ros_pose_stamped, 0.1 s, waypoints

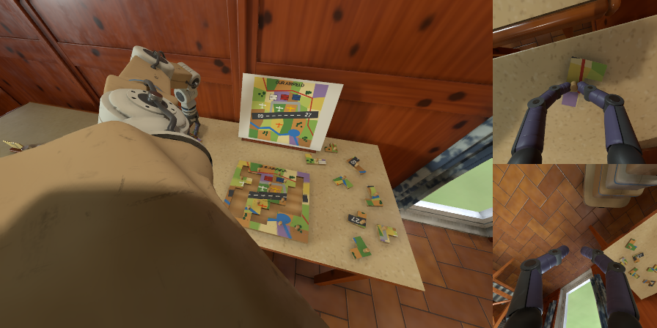R 320 -341 319, 0 0 -100, 0 100 0, 18, tips 0 -17 146, 0 17 147. L 155 758 41, -8 12 -99, 83 56 0, 6, tips 0 11 146, 0 -12 146. Base. Head 59 51. Camera 57 68 614, 32 54 -78, 86 -51 0
right_pose: {position: {x: 0.3203, y: -0.3407, z: 0.3185}, orientation: {x: 0.000, y: -1.000, z: 0.000, w: 0.000}}
right_gripper: {position: 0.0176}
right_thumb: {thumb_x: 0.0000, thumb_y: -0.0174, thumb_z: 0.1459}
right_index: {index_x: 0.0000, index_y: 0.0167, index_z: 0.1467}
left_pose: {position: {x: 0.1552, y: 0.7584, z: 0.0408}, orientation: {x: -0.469, y: -0.881, z: -0.034, w: 0.062}}
left_gripper: {position: 0.0064}
left_thumb: {thumb_x: 0.0000, thumb_y: 0.0107, thumb_z: 0.1459}
left_index: {index_x: 0.0000, index_y: -0.0123, index_z: 0.1465}
base: {forward: 0.0000, left: 0.0000, turn_left: 0.000}
head: {pan: 1.037, tilt: 0.895}

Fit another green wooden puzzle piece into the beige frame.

right_pose: {position: {x: 0.3199, y: -0.3416, z: 0.3184}, orientation: {x: 0.000, y: -1.000, z: 0.000, w: 0.001}}
right_gripper: {position: 0.0179}
right_thumb: {thumb_x: 0.0000, thumb_y: -0.0174, thumb_z: 0.1461}
right_index: {index_x: 0.0000, index_y: 0.0170, index_z: 0.1468}
left_pose: {position: {x: 0.1549, y: 0.7584, z: 0.0571}, orientation: {x: -0.471, y: -0.879, z: -0.032, w: 0.060}}
left_gripper: {position: 0.0000}
left_thumb: {thumb_x: 0.0000, thumb_y: 0.0000, thumb_z: 0.1414}
left_index: {index_x: 0.0000, index_y: 0.0037, index_z: 0.1392}
head: {pan: 1.034, tilt: 0.894}
